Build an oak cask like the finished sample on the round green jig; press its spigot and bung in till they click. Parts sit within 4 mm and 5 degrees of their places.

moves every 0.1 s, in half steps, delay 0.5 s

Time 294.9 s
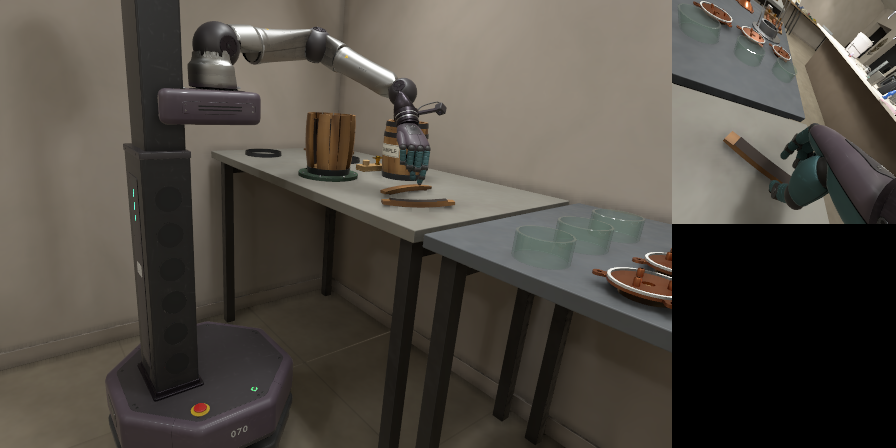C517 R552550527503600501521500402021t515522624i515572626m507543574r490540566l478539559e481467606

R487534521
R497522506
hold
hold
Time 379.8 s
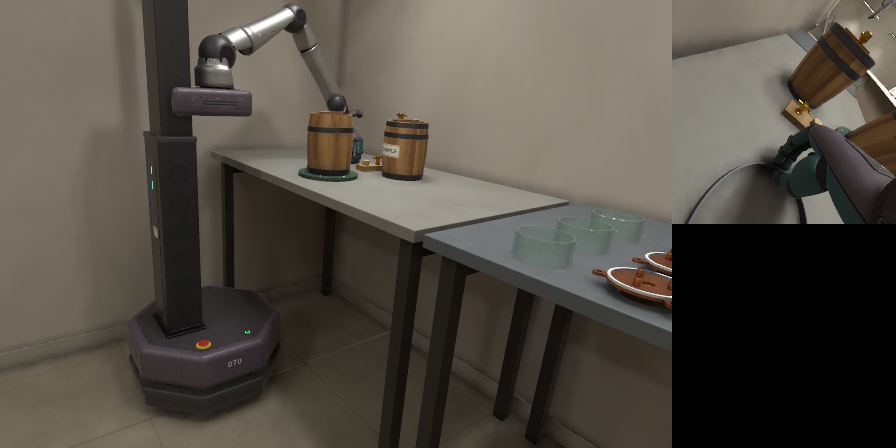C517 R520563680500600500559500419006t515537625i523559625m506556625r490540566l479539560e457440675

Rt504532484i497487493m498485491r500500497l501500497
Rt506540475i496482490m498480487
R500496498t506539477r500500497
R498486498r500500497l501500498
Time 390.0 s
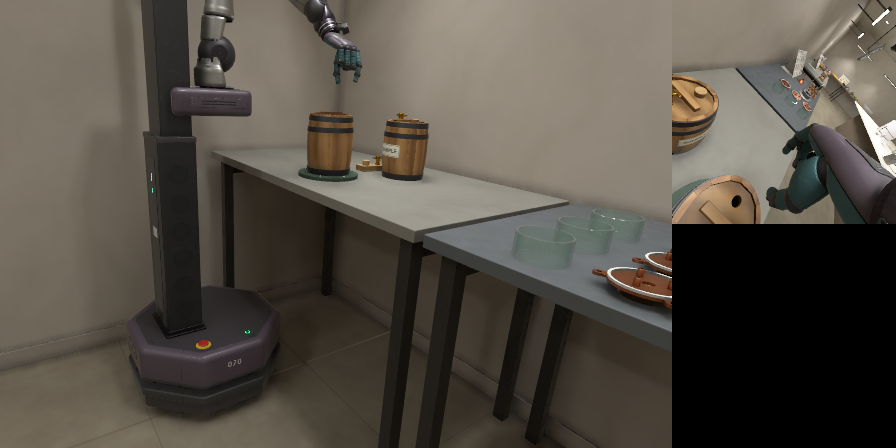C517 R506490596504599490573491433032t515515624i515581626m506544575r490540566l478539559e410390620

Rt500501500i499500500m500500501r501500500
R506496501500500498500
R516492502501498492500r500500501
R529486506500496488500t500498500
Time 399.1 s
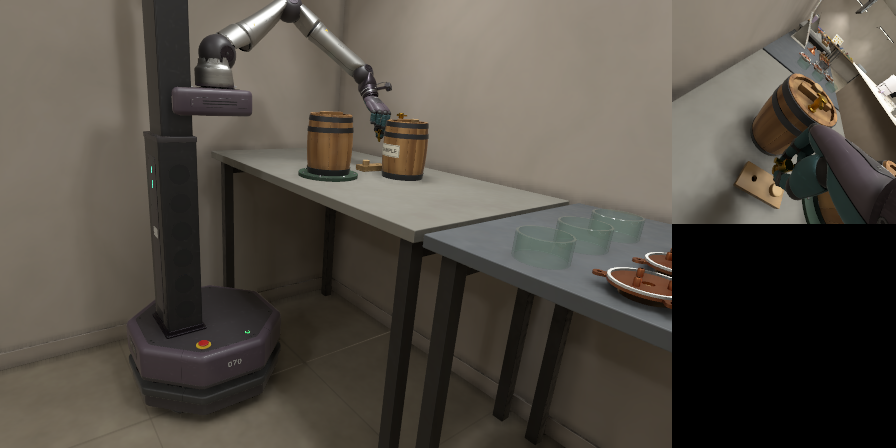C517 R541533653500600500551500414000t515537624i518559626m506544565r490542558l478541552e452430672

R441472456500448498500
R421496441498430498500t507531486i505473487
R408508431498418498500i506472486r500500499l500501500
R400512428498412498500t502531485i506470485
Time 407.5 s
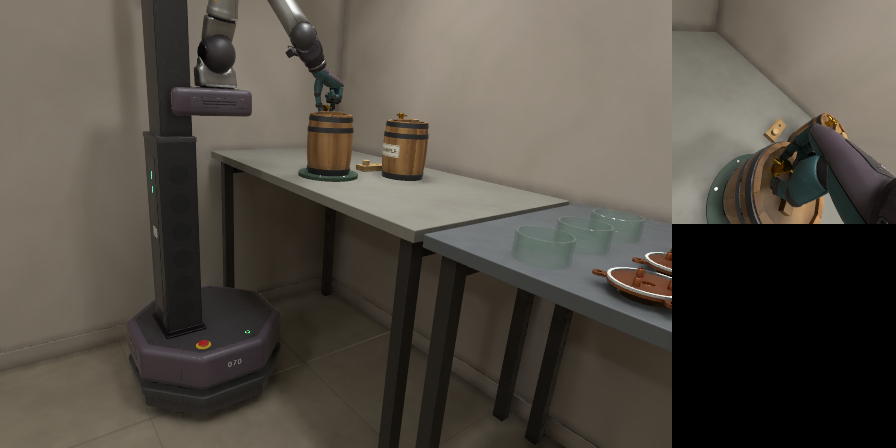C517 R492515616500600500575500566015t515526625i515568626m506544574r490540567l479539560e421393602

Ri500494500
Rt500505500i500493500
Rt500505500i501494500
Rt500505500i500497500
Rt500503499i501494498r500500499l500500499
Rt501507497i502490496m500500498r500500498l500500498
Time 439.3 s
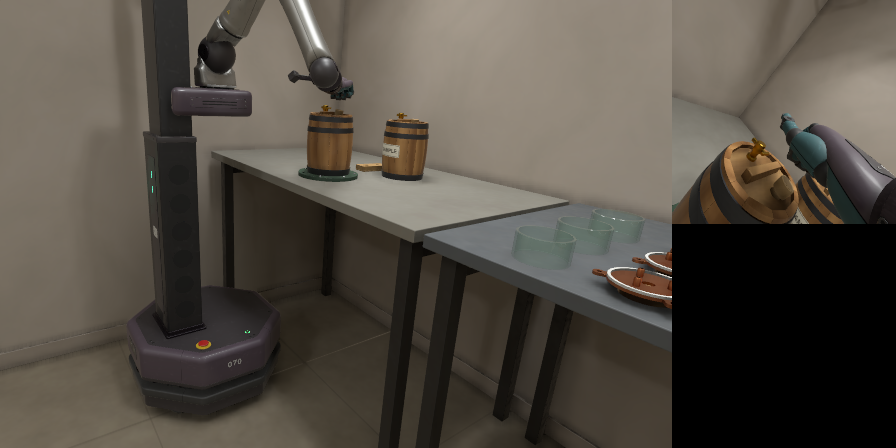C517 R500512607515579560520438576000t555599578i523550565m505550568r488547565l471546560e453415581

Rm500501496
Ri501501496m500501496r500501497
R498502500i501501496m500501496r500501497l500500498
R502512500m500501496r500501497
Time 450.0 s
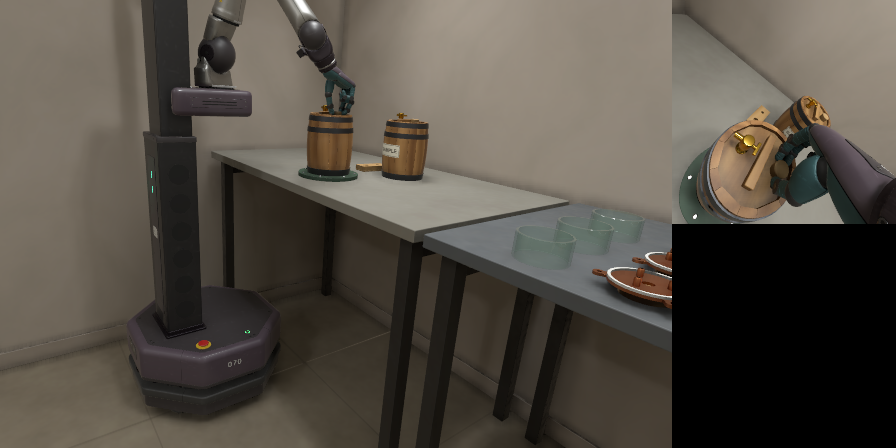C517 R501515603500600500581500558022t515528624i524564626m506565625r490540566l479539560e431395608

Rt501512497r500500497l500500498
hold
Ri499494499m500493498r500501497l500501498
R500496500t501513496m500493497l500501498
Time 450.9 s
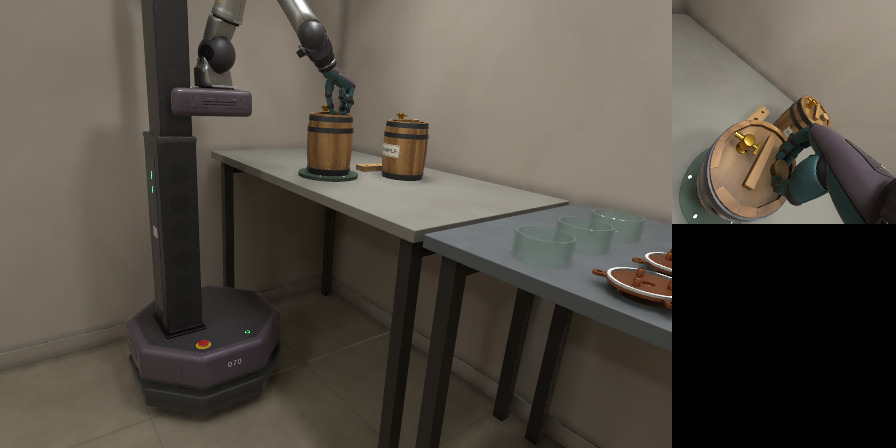C517 R501515603500600500581500558020t515529624i523564625m506564625r490540558l479540553e431395607

Ri499493498
Rr499501499
Rr500501499
hold
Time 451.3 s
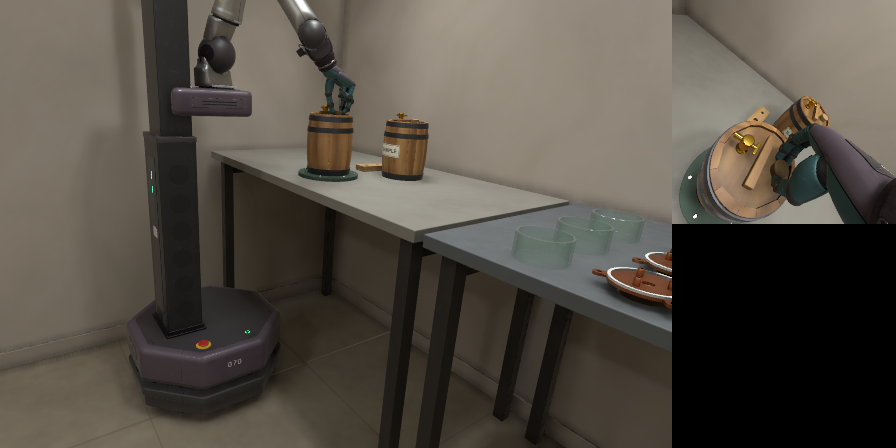C517 R501514603500600500581500558019t515529624i523564625m506564625r490541557l478541551e430395608

R498502498
R498504498
R500506500
R500506500
Rt501515496
hold
Rt501516496
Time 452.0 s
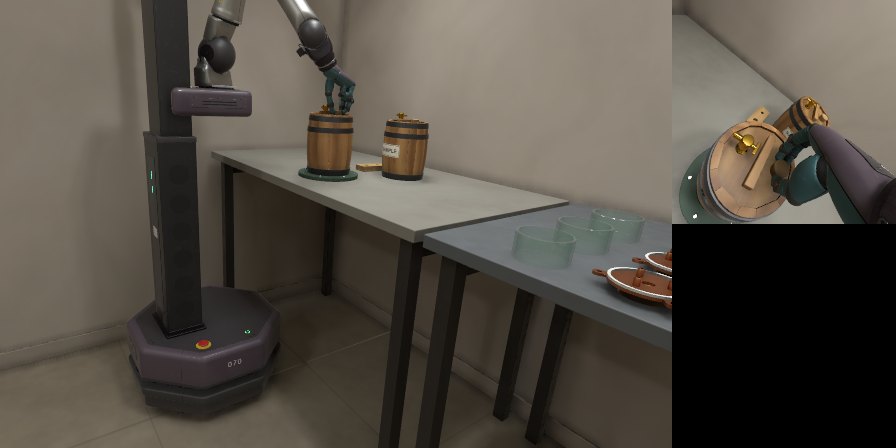C517 R501514603500600500581500558019t515529624i524563625m506564625r490543556l478542551e430395608

Rm499491497
hold
Rt501512496i499495498m500493497
Rt500504499i500498499m500498499
Rt500499500i500501500m501501500
Rt500497500i500503500m500503500
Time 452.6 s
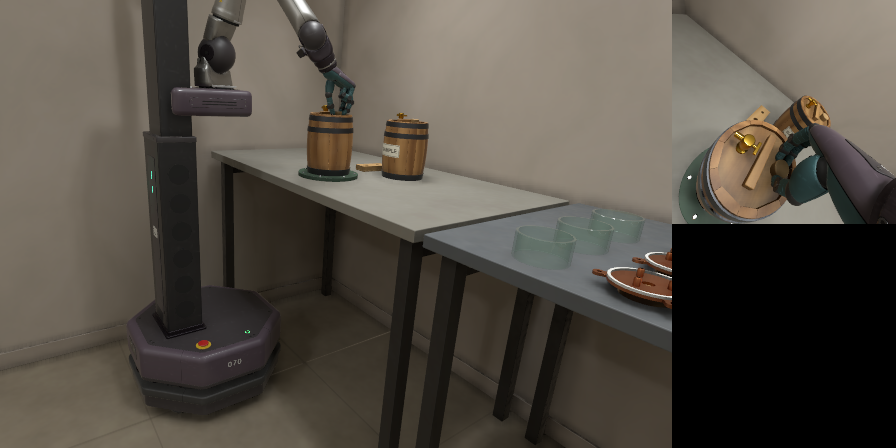C517 R501515603500600500581500558019t515530624i524563625m506564625r490543556l478542551e431395607

R498494500t500495500i500505500m500505500
R498474500t500491500i500510500m500509500r500498504l500499504
R500448500t500493500i500508500m500507500r500499504l500499503
R500434500t500496500i500505500r500498507l501498506
R498436500i500501500l500499503
R498458500r500500504
R498480498r500500502l500500502
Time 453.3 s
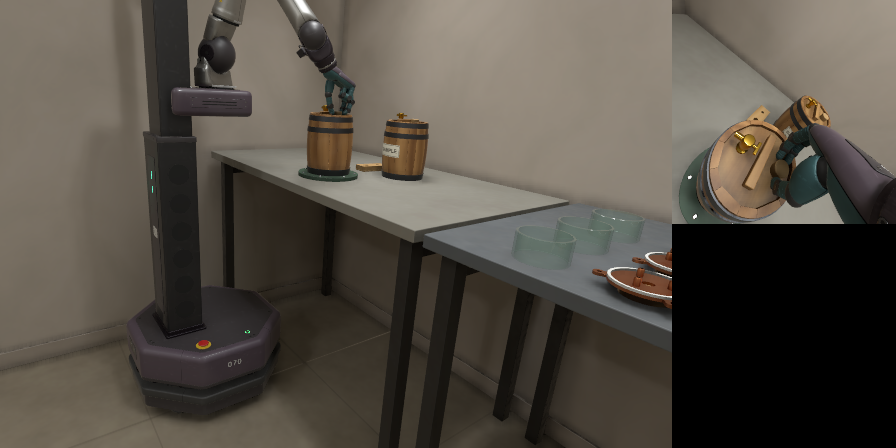C517 R501515603500600500581500558027t515525624i524567625m506568625r490543556l478542551e431395608

Rr500500502
Rr500500502
Rr500500502l501500502
R499500504500498502500t500494500i500506500m500506500
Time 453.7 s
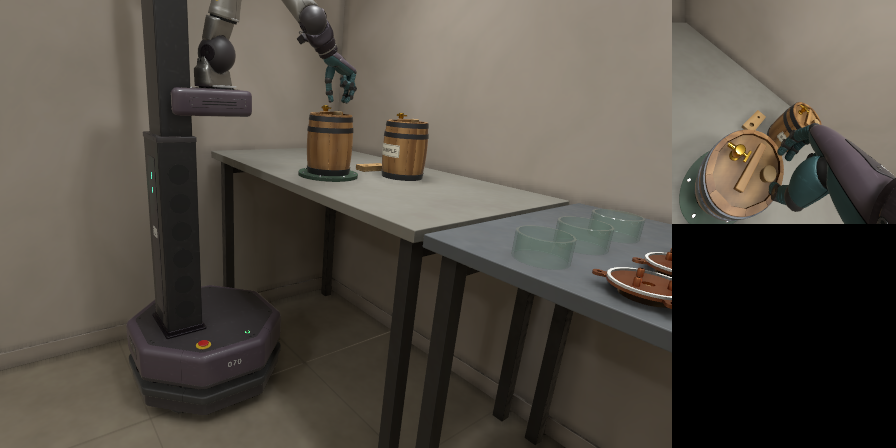C517 R501504603500600500581500558039t515520624i524574625m506574625r490540563l478539556e423393611

R502500516492492511500t500483500i500516500m500517500
R504502533483484522500t500484500
R509504554471474535500
R511506572460466543500m500503500
R513508584449460548500i500501500
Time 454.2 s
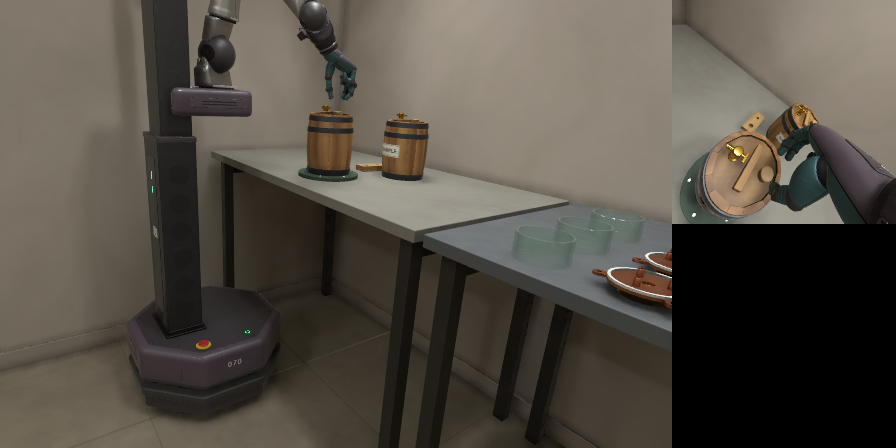C517 R501503603500600500581500558039t515520624i524574625m506574625r490541565l478539558e421392611

R511510588441458547500i500501500
R509510588436456544500e576534585
R507512588434456540500e574542598
R505512587435458534500
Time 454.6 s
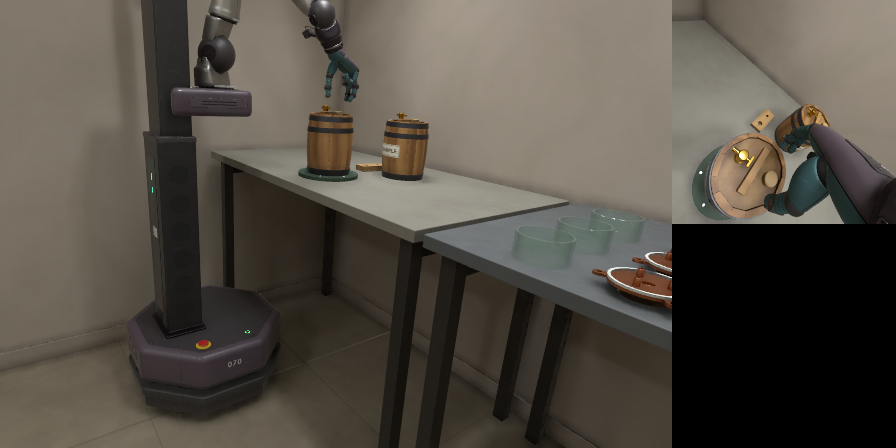C517 R501503607489599491575515565070t515504624i524589625m506590625r490541566l479539559e424393613

R503516581436460530500
R500532564445466521500
R498552542458474515500
R494576513475484509500
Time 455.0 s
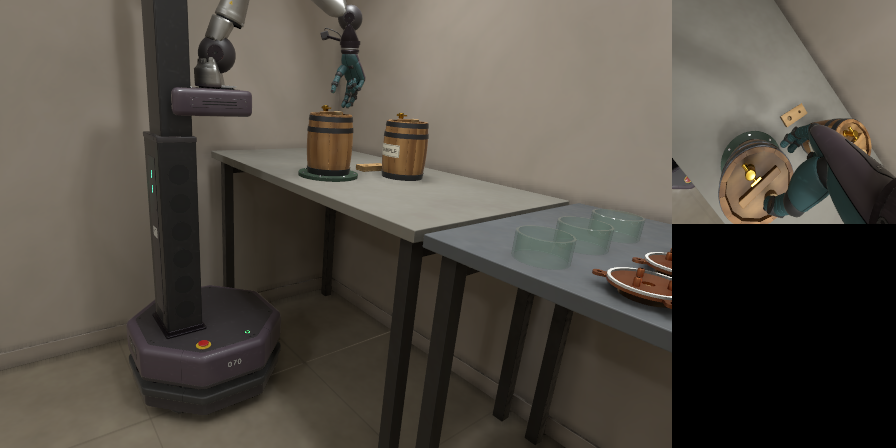C517 R503504622468583454547556569073t515503624i524590625m506590625r490541566l479539559e436397624

R491590489487492504500
R488578468
R488554456
R486528452
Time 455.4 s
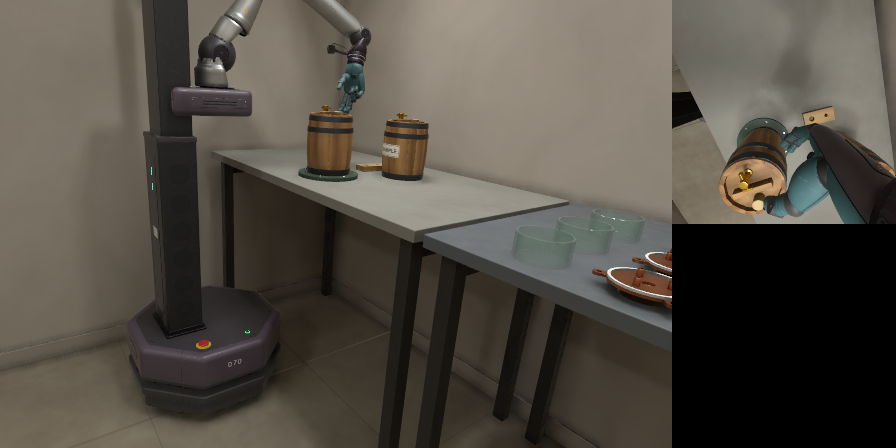C517 R504507635471551419517586548073t515503624i524590625m506590625r490541566l479539559e448406642

R486514454
R490504468
hold
hold
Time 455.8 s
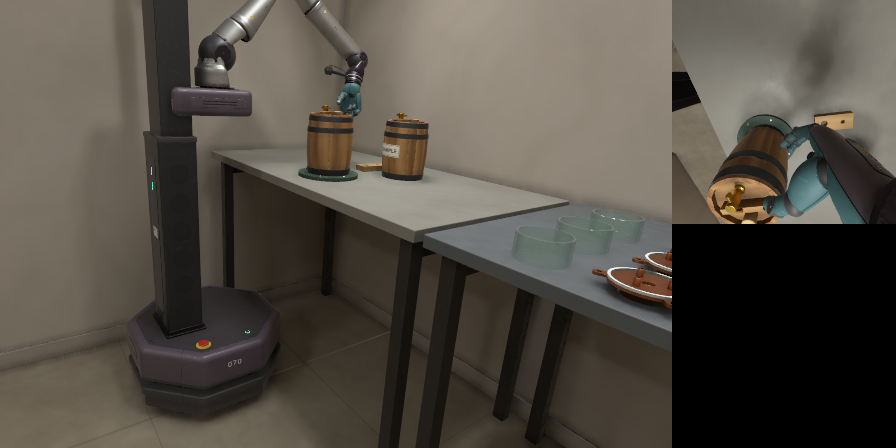C517 R503520635475540412511592538073t515503624i524590625m506590625r490541566l479539559e454415650

hold
R500500498t500506500i500493500m500494500
R500500498502500500500t500502500i500498500m500499500
Rt500507500i500497500m500497499r500500498l500500499
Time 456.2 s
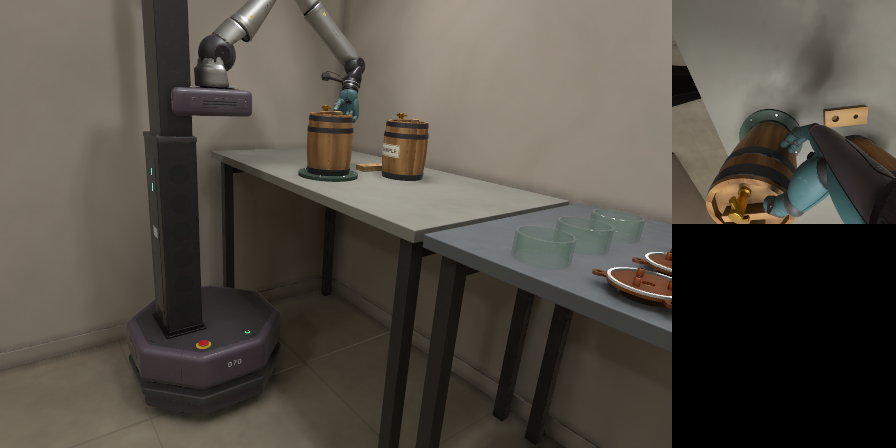C517 R501524628475540412511592538073t515503624i524590625m506590625r490541566l479539559e455414648

Ri500495500m500495500r500499500l500499500
Rm500495500
Rt500504500i500495500m500495500r500500501l500500501
Rt500504500i500496500m500495500
R498498498t500502500i500499500m500499500
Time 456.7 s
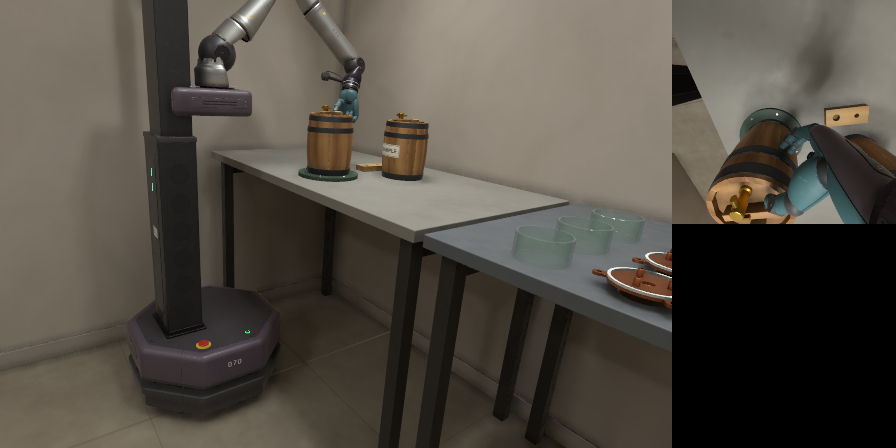C517 R501525627475540412511592539066t515506624i524586625m506587626r490541566l479539559e455414648

Rt501507500i500498500m500497500r500500498l500500498
R498498498502500498500t501508500i500497500r500500497l501500497
R498498498t501509499i499496500m500495499
R498498498t500509499i499496500m500495499r500500497l501501497
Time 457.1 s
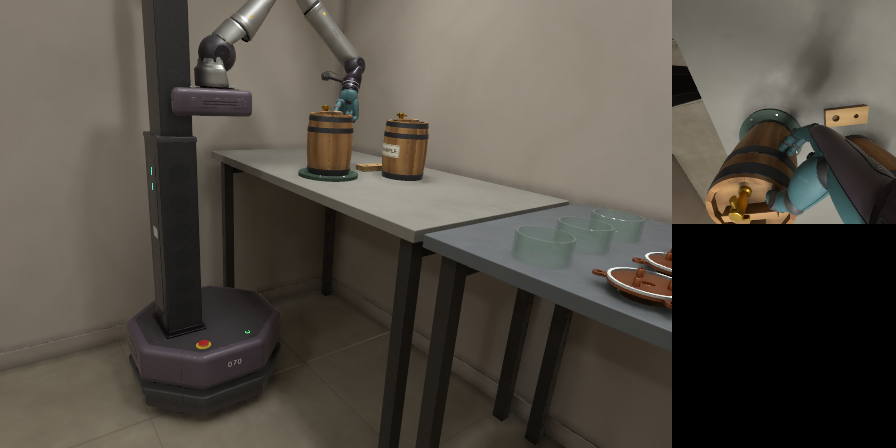C517 R501525627475541412511591539057t515510624i524581625m506584625r490540566l479539560e455414648

Rt500509499i499496499m500495499r500500497
Rl501500498
Ri500496500r500500497l500500498
Rl500500498
hold
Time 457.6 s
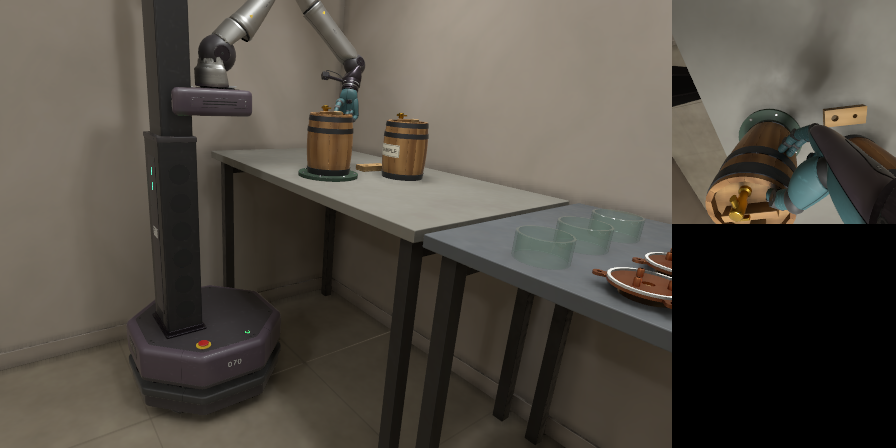C517 R501524627475542413511591540053t515512625i524579625m506582625r490540564l479539557e455413647

Rt501512499i500496500m500496500r500501498l500501498
R498498498500500500500t502520497i499492499m500493499
R498496498502500500500t502527495i499488498m500490498
Rm500489498r499501499l500501499
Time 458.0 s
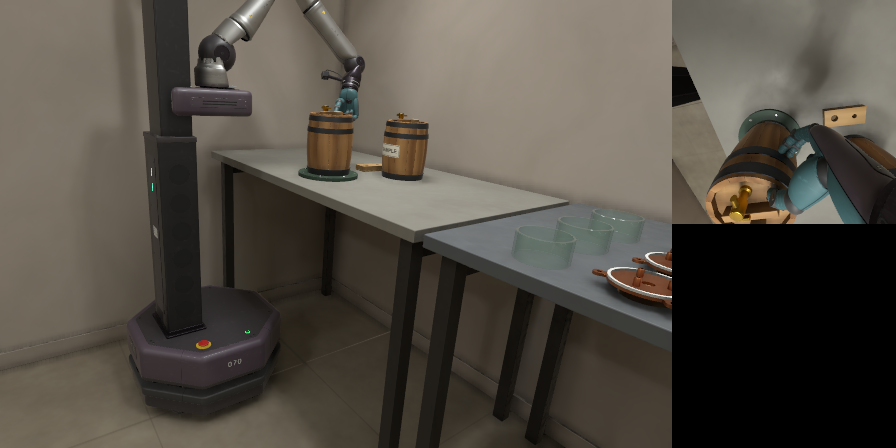C517 R501524627475542413511591541052t515513624i523578625m506581625r490540561l479540555e455413647

R498498498t502527494i499487498m500488498r499501499
R498500498500500500500t502524495i499488498m500491499
Rt501520496i499491498m500492499r500501499
Rt501516497i499493499m500494499r500501499
Rt501512499i500496500m500496500
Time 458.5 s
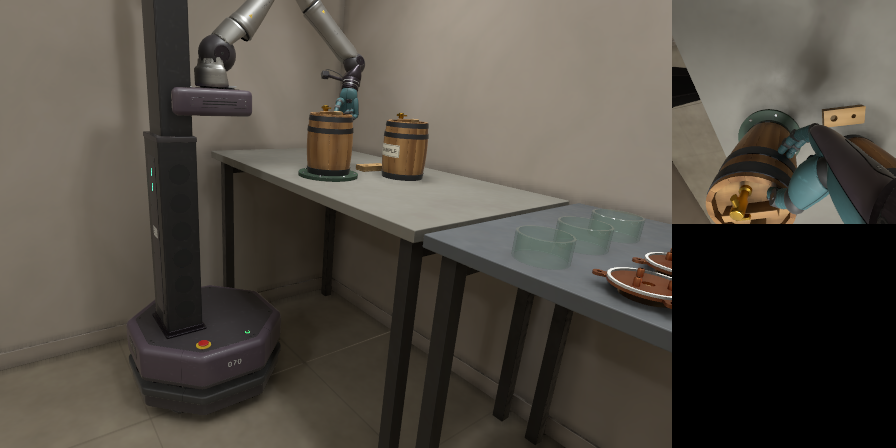C517 R501524627475543413512590542048t515515624i523577625m506579624r490541558l479541552e454413647

Rt501508499i500498500m500498500r500501499
Rt500506499i500499500m500499500
R498500500t500502500i500499500
R498500500500500500500t500499500i500501500m500501500r500499500
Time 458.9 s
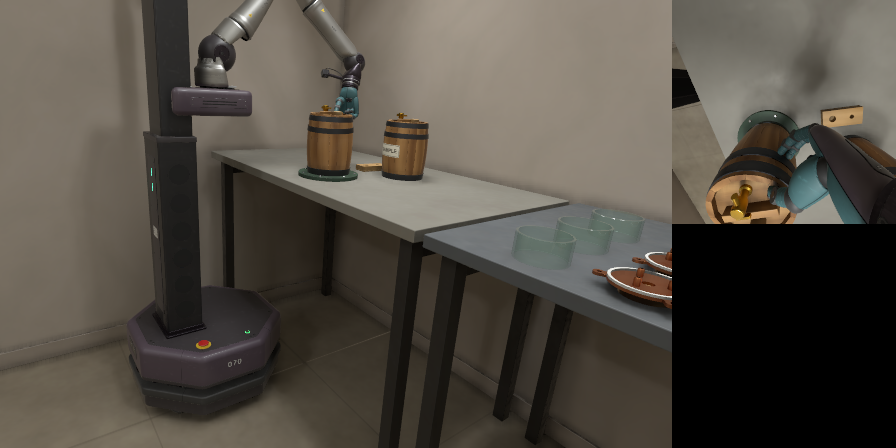C517 R501524627476545414512589543045t515516624i524575625m506577625r490542557l478542551e454412646

Rt500498500i500503500m500504500
R500498500t500496500i500505500m500506500
R500498500t500484499i500517500m500517500r500500503l501498502
R501496504t500473498i500524501m500526501r500499504l500498505
R505492525t500478498i500520500r500498508l500499504
R513484552i500511499r500499506l500499503
R520462581t500498499i500505498
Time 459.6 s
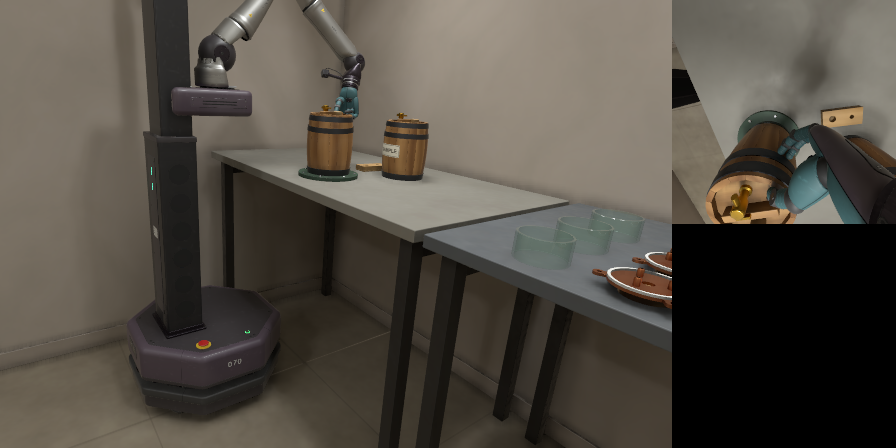C517 R501524627476545414512589543049t515513625i524576625m506578625r490542556l478542551e454412646

R526442596r500500502l500500502
R523438586l500500502
R516450565r500500501
R507470535r500500501l501500502
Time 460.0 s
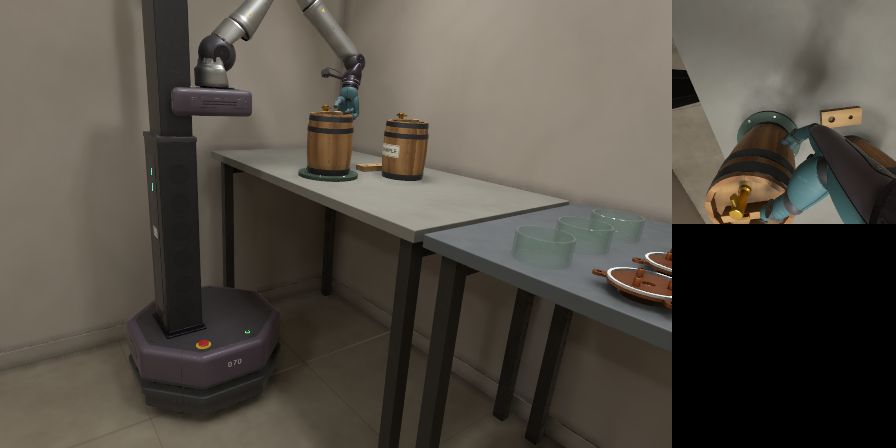C517 R502523629476545414512589543096t515489623i524601626m506603626r490541561l478540555e454412646

R502486514
R500496502
hold
hold
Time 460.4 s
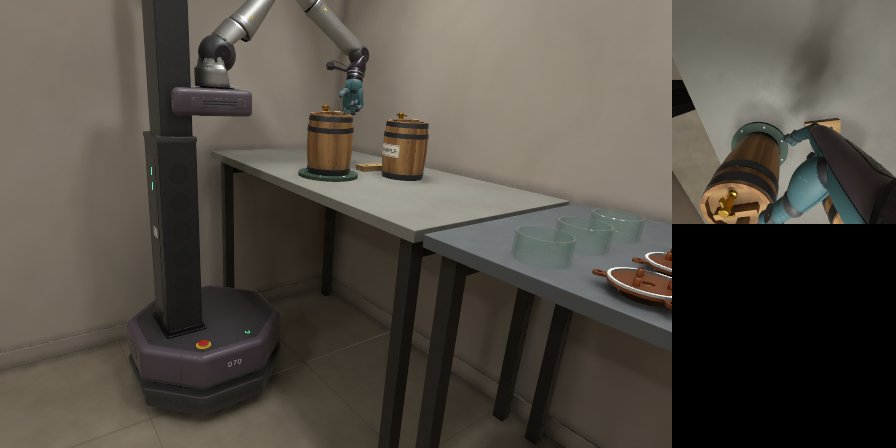C517 R506515644476545414512589543096t515488622i524602626m506606626r490540565l478539557e453414650

hold
hold
hold
hold
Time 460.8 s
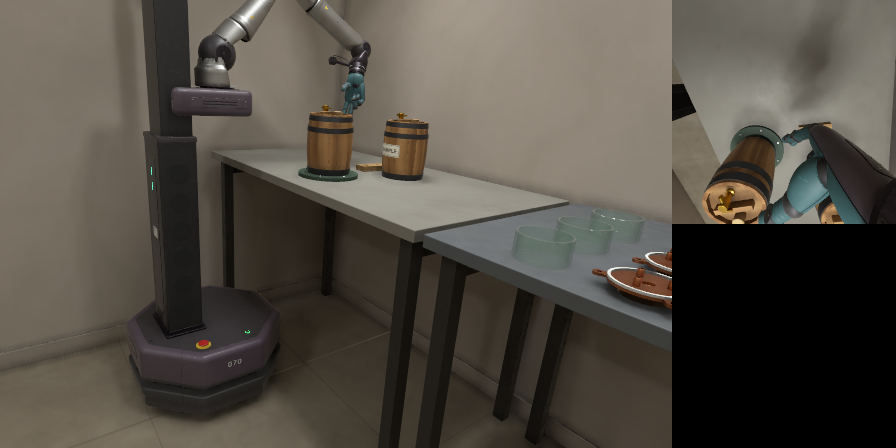C517 R507511649476545414512589543096t515487622i524602626m506606626r490540566l479539559e453414651

hold
hold
hold
hold
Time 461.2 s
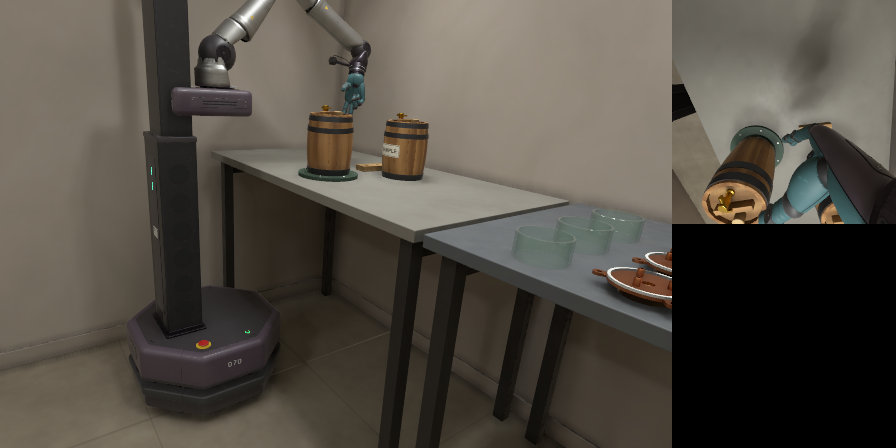C517 R507511649476545414512589543096t515487622i524602626m506606626r490540566l479539559e453414651

hold
hold
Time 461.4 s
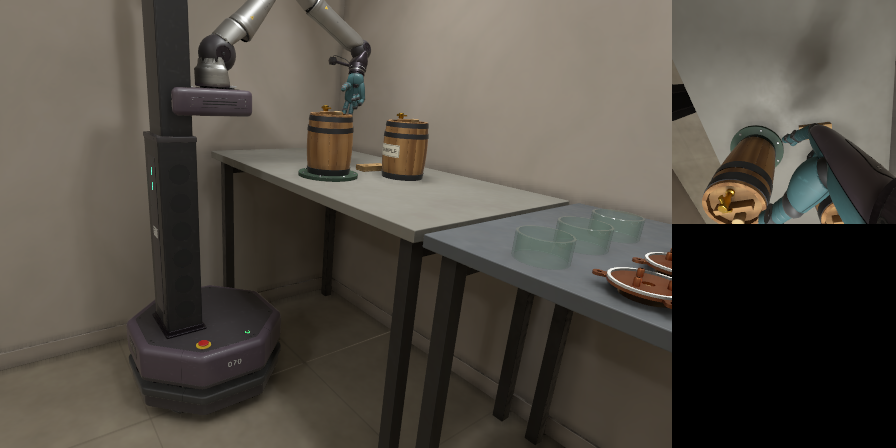C517 R507511649476545414512589543096t515487622i524602626m506606626r490540566l479539559e453414651

hold
hold
hold
hold
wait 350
done
